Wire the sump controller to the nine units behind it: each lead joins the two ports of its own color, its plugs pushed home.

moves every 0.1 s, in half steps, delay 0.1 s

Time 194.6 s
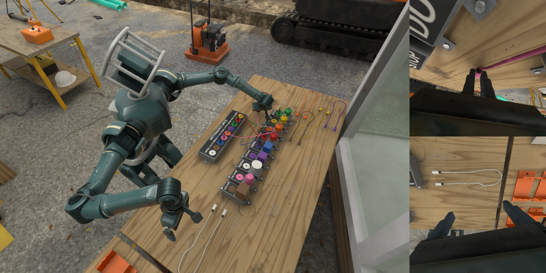C548 R473692324501600500468501405110e402662326 L581742522502581559400502500013e519678529

L492396479466476482500
L489388471460472480500e474448556
L489384467456472477500e472452553
L490386463456472477500e473458545
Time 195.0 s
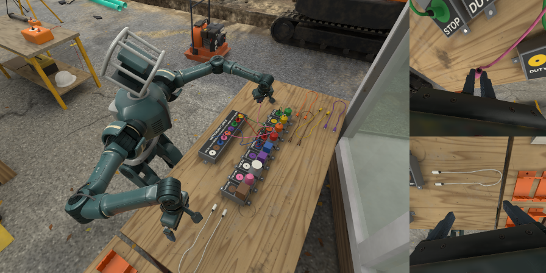C548 R473692324501600501468501405110e402662326 L579719517505593536403514479013e515668540

R500500500 L486390456456470477500
L483392448456470477500
L480398442458470478500
L478402435458470478500
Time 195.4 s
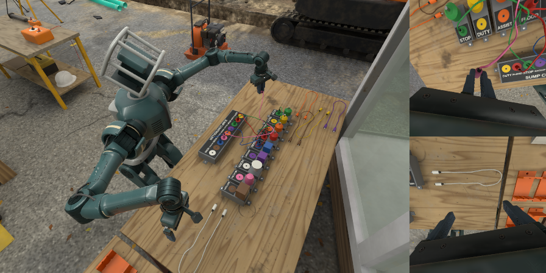C548 R473692324501600501468501405110e401662326 L576694507518598506414519453013e509660549

L475406429456470477500e480480522
L471410427456470477500
L466422420458470478500
L462438416458472478500
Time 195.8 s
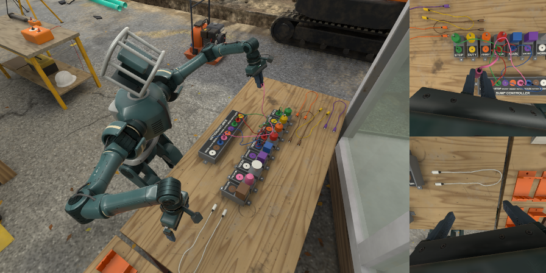C548 R473692324501600501468501405110e402662326 L570674491536591480430513430013e505656554

L462456418464474480500
L463472426471478485500
L472484445481486490500
L483490468488494495500e498492500
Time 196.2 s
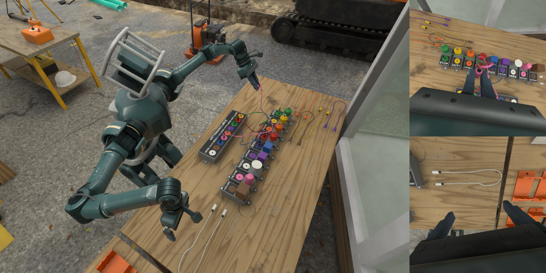C548 R473692324501600500468501405110e402662326 L561665474552578467444502417013e504656555

L493496487
hold
hold
hold
L491506491502500498500
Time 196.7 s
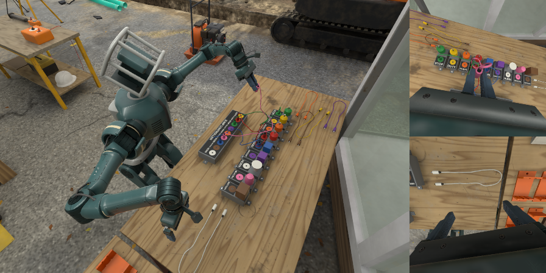C548 R473692324501600500468501405110e402662326 L560664471554577465445500417013e504655555

L478516478503502494500
L458530457507508489500
L442542440512512485500
L433552425512516481500
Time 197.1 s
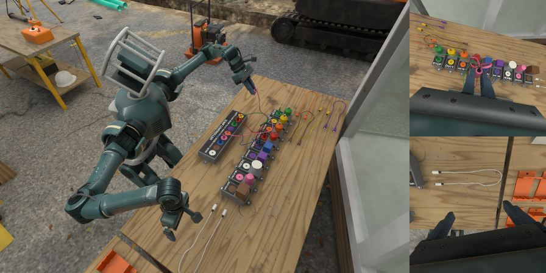C548 R473692324501600500468501405110e402662326 L555668467556575465443505418013e505655554

L430560414510520481500e522494458
L433568409506522484500
L439570405501520488500
L444574404496516496500
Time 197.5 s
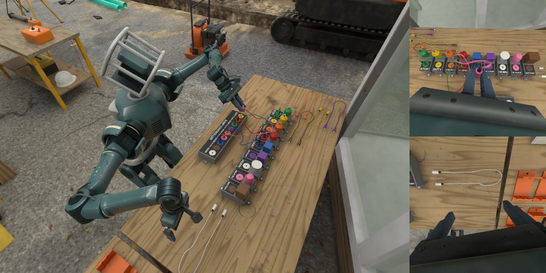C548 R473692324501600500468501405110e402662326 L540681449561570462433518428013e510654545

L446578402494514499500
L450578400490510503500e532526409
L458576401487506505500e526530406
L478574401485498507500
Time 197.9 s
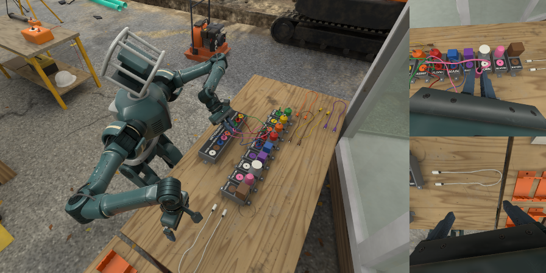C548 R473692324501600500468501405110e402662326 L527698428557567453427516434013e518659527

L502572402485488507500
L530570407486478503500
L549568415486472501500
L551564431488474499500
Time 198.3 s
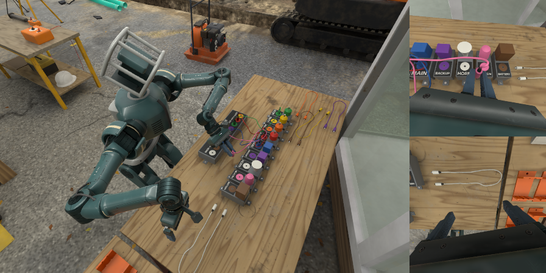C548 R473692324501600500468501405110e402662326 L526713406558565450431505427013e521670505

L544560448492478499500e488538438
L529546471496486498500
L515528488500492498500
L508512499
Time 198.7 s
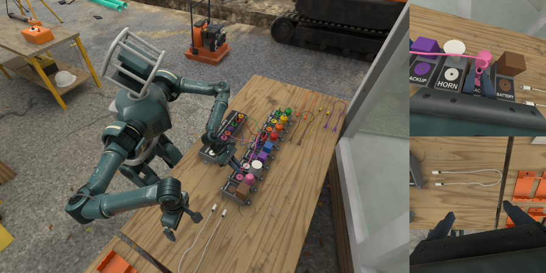C548 R473692324501600500468501405110e402662326 L534726394565562455443500418013e519679491

L504504500
hold
hold
L492502495
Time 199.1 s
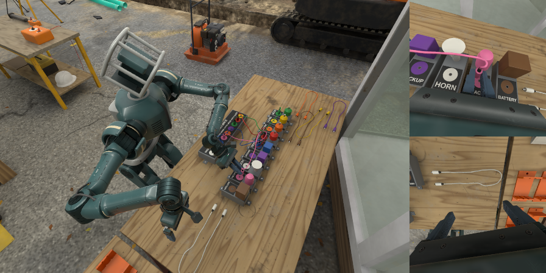C548 R473692324501600500468501405110e402662326 L535728393566562457445500417013e518680490

L487504491
L489508493
L494510495
L498508498
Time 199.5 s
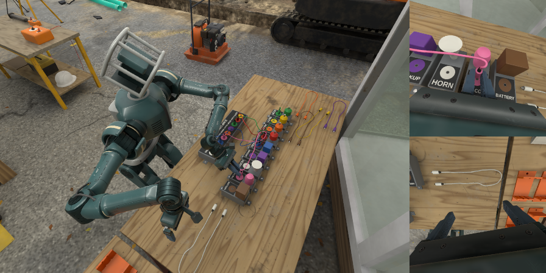C548 R473692324501600500468501405110e402662326 L533729392566562457445501417013e518681488

hold
hold
hold
L500504500
L498508500
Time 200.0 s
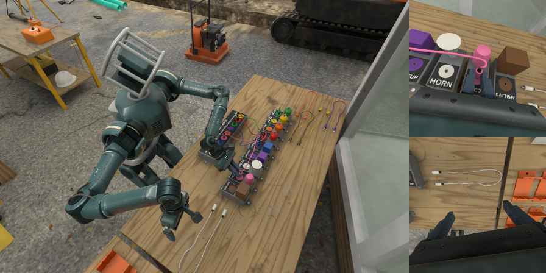C548 R473692324501600500468501405110e402662326 L533730392566562457445500417013e518681488

L498512500
L498518500
L500520500
L502522502
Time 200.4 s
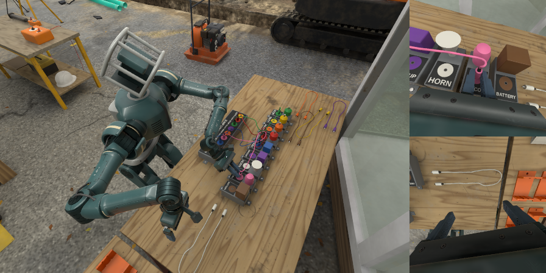C548 R472692324501600500468501405110e402662326 L532731392566561456445500417014e518683488

L502526502
L502530502
L502534502
L502536502
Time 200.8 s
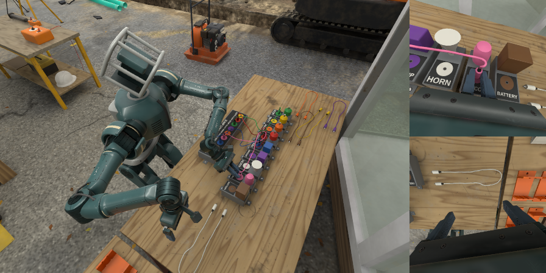C548 R472692324501600500468501405110e402662326 L532732392567560456445500417014e517684488

L502538502
hold
hold
L502528500
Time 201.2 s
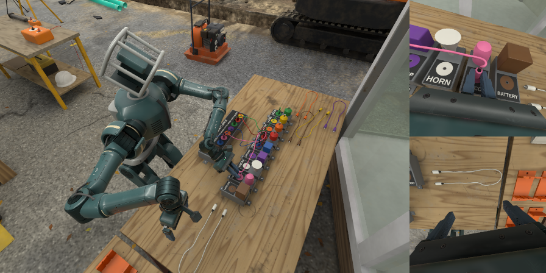C548 R472692325501600500468501405110e402662326 L532732392568558455445500417014e517685488

L504520500
L504512500
L504506500503500506500
hold
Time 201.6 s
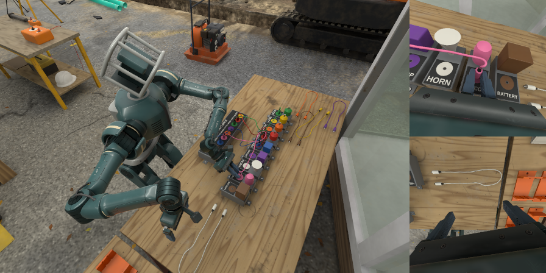C548 R472692324501600500468501405110e402662326 L532732392567560456445500417014e517684488

hold
L502502500
L502498500
hold
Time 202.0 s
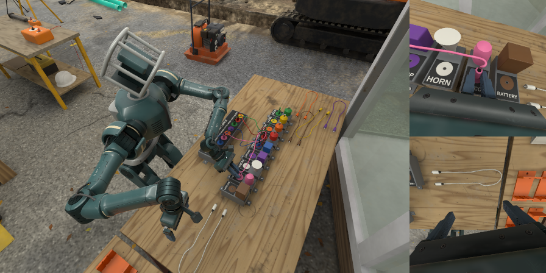C548 R473692324501600500468501405110e402662326 L532732392566561456445500417014e517684488

hold
hold
L502504500
L502510500
L502516500
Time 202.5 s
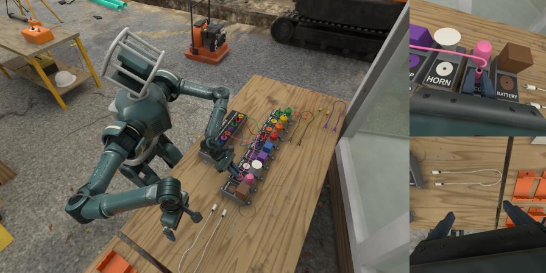C548 R472692324501600500468501405110e402662326 L532732392566561456445500417014e517684488

L502522500
L504528500
L504532500
L504536500
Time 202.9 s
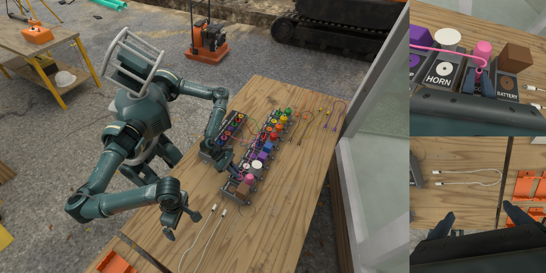C548 R472692325501600500468501405110e402662326 L532732392567560455445499417014e517685488

L504540500
hold
L504542500
hold
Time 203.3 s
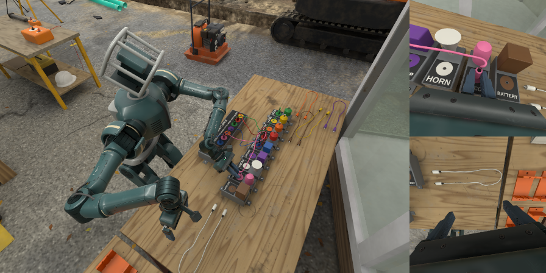C548 R472692325501600500468501405110e402662326 L532732392568558455445499417014e517686488

hold
hold
L504544500
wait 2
L504532500
L504522500
L504514498
